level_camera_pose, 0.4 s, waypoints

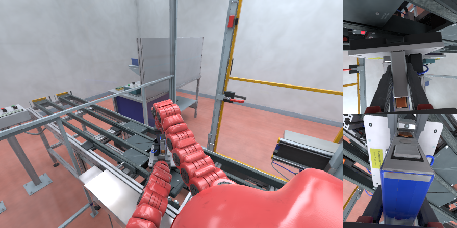R -44 530 681, 1 96 29, -100 1 0, 41. L -43 571 609, 0 40 92, -100 0 0, 25. Head -55 27. Camera 705, 0 46 89, 100 0 0
R489633420501596529400501500041 L489643402500540592400500500025 E500500

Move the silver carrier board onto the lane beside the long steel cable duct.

R487631419499596529400500496001 L489642402497539592400500496000 E500501
